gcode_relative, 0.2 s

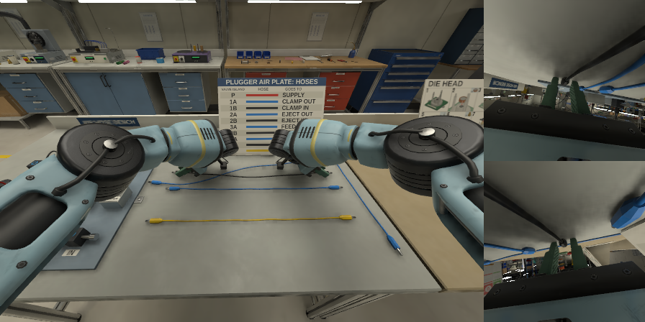R 630 -303 16, 0 -82 -58, 100 0 0, 23. L 639 214 17, 3 81 -58, -100 4 0, 23. Base. Head -1 41. Camera 213 -1 427, 76 -1 -65, -1 -100 0

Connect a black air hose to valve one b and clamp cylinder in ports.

T1 G91 G1 X0.0 Y0.4 Z-3.9 A0.0 B0.0 C-0.3 S22.8
T2 G91 G1 X-0.1 Y0.3 Z-3.9
